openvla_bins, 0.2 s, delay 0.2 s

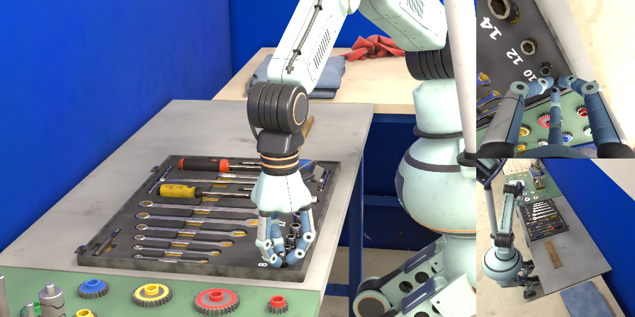R 72 157 1285, 5 94 34, 29 31 -91, 10, tips 0 -12 147, 11 6 146, -12 6 147. Base. Camera 1423, -5 -94 -34

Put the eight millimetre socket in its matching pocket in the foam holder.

128 128 128 128 128 128 32 128 128 128 128 128 128 128 128 128 128 128 128
